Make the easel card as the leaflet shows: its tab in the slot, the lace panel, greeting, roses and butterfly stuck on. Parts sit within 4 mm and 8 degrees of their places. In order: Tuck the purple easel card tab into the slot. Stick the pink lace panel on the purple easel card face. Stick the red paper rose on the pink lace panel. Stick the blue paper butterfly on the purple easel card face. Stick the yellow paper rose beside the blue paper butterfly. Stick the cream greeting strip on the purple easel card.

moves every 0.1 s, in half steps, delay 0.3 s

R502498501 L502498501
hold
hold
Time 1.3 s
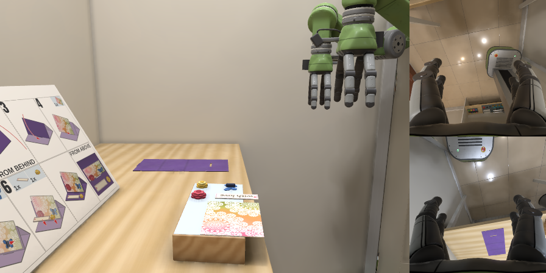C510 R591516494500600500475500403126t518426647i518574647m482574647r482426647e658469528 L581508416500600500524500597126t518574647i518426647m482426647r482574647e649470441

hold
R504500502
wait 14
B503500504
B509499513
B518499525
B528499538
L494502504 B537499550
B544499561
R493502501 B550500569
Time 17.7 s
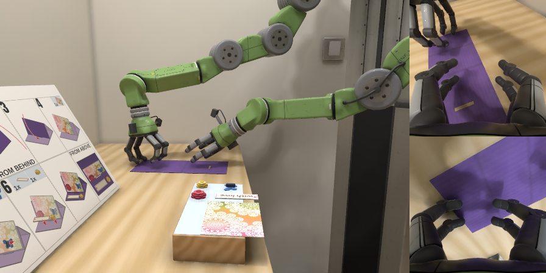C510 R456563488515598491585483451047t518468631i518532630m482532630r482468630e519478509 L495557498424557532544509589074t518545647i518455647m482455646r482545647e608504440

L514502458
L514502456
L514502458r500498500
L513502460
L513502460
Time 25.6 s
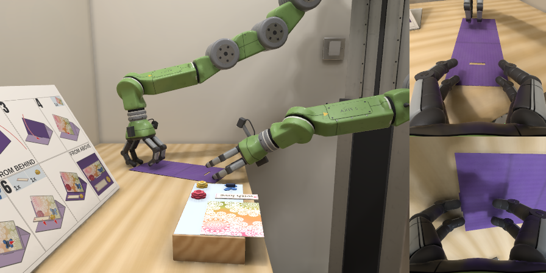C510 R454565487515599493589484457050t518466631i518532630m482532630r482468630e515478507 L512559464423552537543500590074t518545647i518455647m482455647r482545646e633503430

R503500499 Lr500496501
R500496500t500508499 Lm500494500
R503492499
R504486500
R505484498
R508482497
R511482496t500506499 Lm500493501
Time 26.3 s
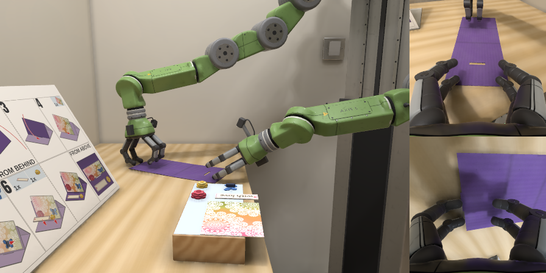C510 R453563488515599493589483458048t518468632i518532630m482532630r482468630e515477507 L512559464423552537543500590074t518545647i518455647m482455646r482545646e633503430

R511482494
R514480493
R514482493
R513492495
hold
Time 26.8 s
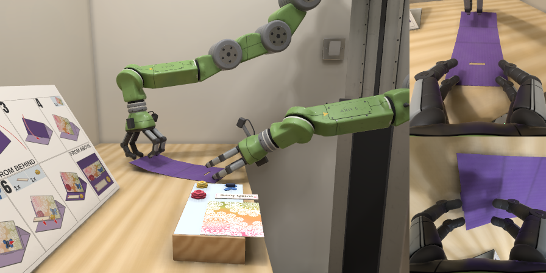C510 R454558487515599493589484457048t518467633i518532630m482532630r482468630e517478508 L512559464423552537543500590074t518545647i518455647m482455647r482545647e633503430

Rt500508498
hold
hold
Rt500506499 Lm500493500
R506502496
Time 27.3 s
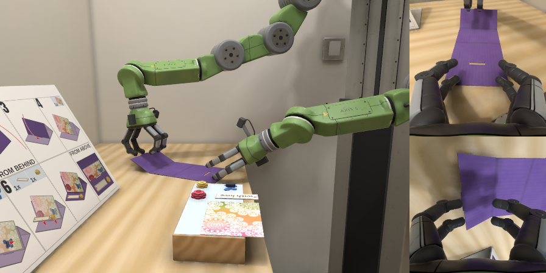C510 R455556487515599493589484458047t518468632i518532630m482532630r482468630e519478508 L512559464423552537543500590074t518545647i518455647m482455647r482545647e633503430

R511494494
R517484492
R524478489t500505499
R530474485e530520500 Le496502500
R537476481
R542480479t500503500
